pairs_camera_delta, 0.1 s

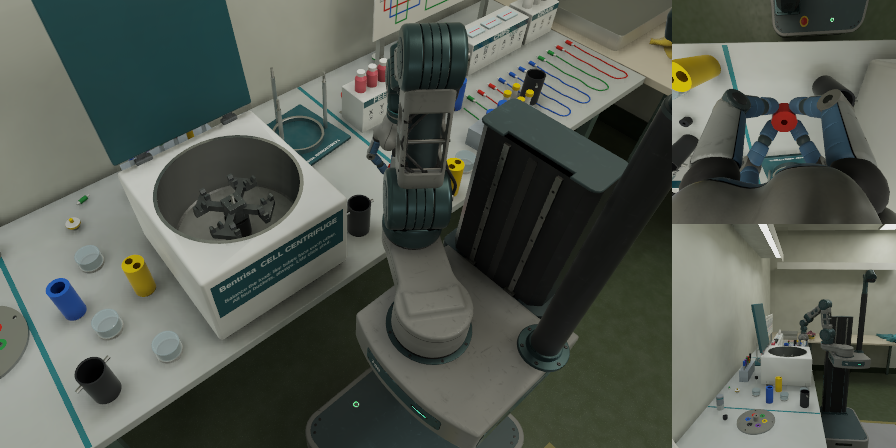R 140 -131 1271, 1 63 77, -99 -9 10, 27, tips 0 -23 156, 23 0 156, 0 23 157, -23 0 156. Base. Camera 1053, -1 -64 -77

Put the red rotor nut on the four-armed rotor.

position x=-32 y=-21 z=-41 rotation rx=-0.6 ry=-6.4 rz=-7.7 grip=-15 thumb thumb_x=+0 thumb_y=+16 thumb_z=-8 index index_x=-27 index_y=+0 index_z=-16 middle middle_x=+0 middle_y=-27 middle_z=-16 ring ring_x=+26 ring_y=+0 ring_z=-15 | base forward=+0 left=+0 turn_left=+0.0
